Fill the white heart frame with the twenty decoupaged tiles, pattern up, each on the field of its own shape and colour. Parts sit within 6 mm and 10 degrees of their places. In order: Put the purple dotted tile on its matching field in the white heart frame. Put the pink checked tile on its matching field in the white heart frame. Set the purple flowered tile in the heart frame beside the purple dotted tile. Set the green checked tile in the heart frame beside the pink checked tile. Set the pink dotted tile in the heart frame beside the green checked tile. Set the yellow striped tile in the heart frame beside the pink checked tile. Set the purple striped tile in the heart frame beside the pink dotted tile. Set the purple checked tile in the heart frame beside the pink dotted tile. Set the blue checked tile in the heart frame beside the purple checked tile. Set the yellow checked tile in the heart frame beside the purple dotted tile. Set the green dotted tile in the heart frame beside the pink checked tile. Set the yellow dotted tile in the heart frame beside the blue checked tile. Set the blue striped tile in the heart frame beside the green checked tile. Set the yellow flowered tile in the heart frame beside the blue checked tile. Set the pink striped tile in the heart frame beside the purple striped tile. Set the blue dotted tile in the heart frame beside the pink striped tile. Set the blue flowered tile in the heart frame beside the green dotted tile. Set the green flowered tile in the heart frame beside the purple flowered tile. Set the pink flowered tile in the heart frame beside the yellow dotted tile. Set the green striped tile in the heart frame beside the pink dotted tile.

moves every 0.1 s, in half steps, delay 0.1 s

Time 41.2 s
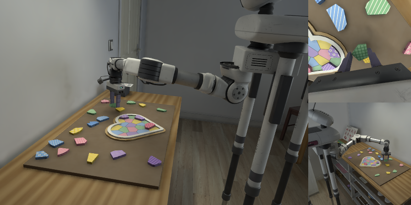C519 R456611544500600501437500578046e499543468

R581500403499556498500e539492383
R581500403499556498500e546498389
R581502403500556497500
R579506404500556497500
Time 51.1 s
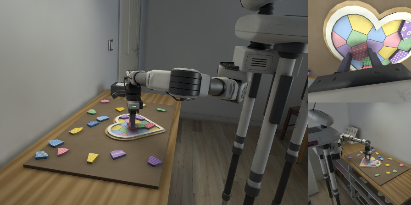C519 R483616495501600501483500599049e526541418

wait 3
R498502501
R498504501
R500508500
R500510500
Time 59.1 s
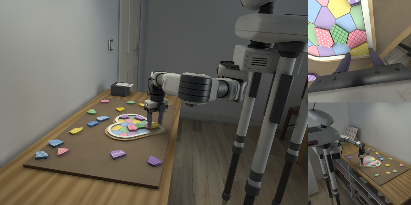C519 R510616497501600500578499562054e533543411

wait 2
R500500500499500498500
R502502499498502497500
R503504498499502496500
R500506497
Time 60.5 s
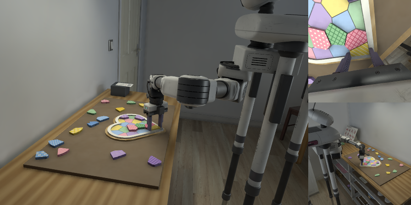C519 R510619497503600500579498561054e532545412

hold
hold
hold
R500500500498500501510
R500500500498500501507
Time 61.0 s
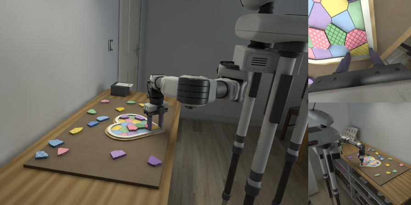C519 R510619497503600500579498561054e532545412

hold
hold
hold
hold
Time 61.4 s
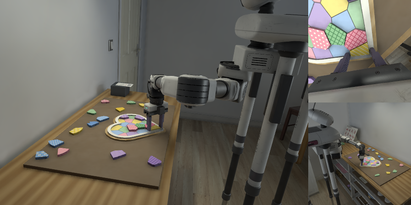C519 R510619497502600499579499561061e531544412

R500494500
R500484500
R496476491502500499508
R487472475502502499500
R473472453500504500500e539498475
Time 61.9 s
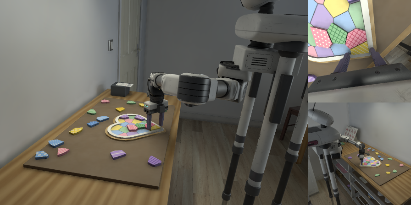C519 R510616496503600499579498561061e533543411

R461478432500506500500
R452484416500508500500
R446492404500510500500
R441496397498510501500
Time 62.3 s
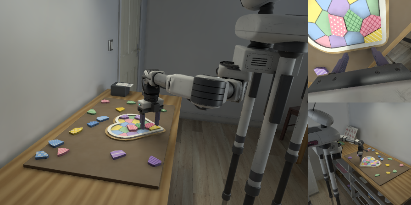C519 R502611483502600500581498558069e543543404

R440500393498510501500
R442502394498512501500
R442504394500512500500
R443510400500510500500
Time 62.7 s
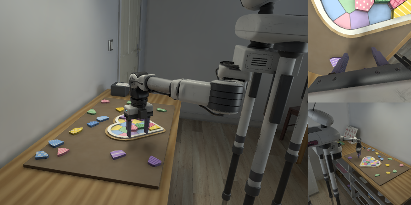C519 R490611461502600500586499551069e553545399

R449518411498508501500e511522492
R459524429500508503500
R470526448
R481524467498504501500
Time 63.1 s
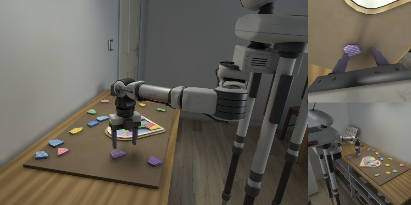C519 R479614443501600500589499545069e556549398

R490518483
R495510493
R499504498
hold
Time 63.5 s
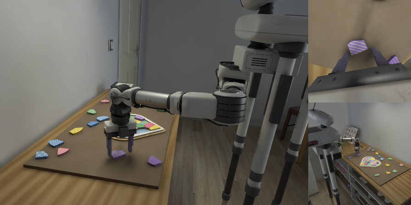C519 R476618438501600500590500544069e555551397

hold
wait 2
R498506501
R498512501
R498514501500498500500
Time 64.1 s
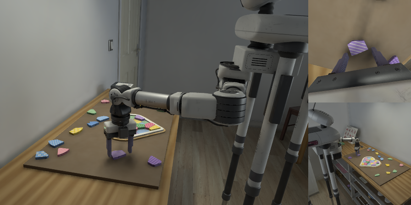C519 R476619438500600500590500544069e555551398

R500512500500498500480
R501508502
R500504500
R500502500
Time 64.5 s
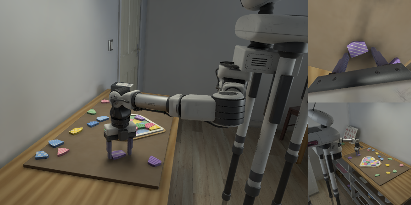C519 R476621438500600499589500545060e555552398

hold
hold
R500488500500500500494
R501474504
R504462519500502500500
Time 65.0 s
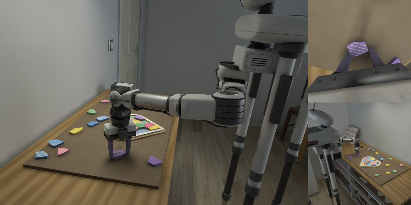C519 R476620438500600499589500545055e555552398

R508460539500504500500
R512466565502506499500
R517474589502508499500
R521488605500510500500
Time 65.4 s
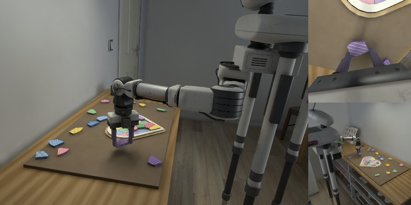C519 R478612448501600500591499542055e553548399

R524498613500510500500
R522508607503510500500
R519514595503508500500
R515516573502506499500
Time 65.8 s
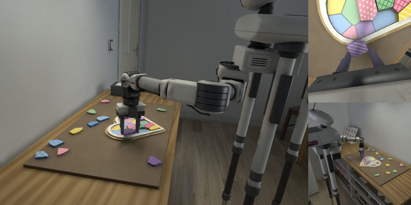C519 R483612471501600500594499535055e544546403

R512516551502506499500
R508514529
R504510512
R501504504
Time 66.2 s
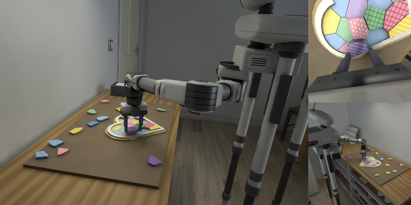C519 R485615480501600501595499532055e537547407

hold
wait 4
R497498500
R497500500
R498506501
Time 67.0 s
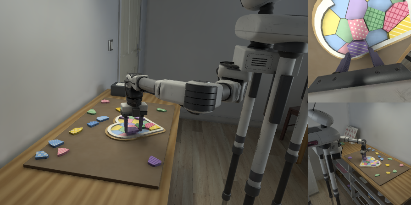C519 R485616480501600501595499532055e537548407

R500510500
R500510500
R503510500
R504510502500498500500
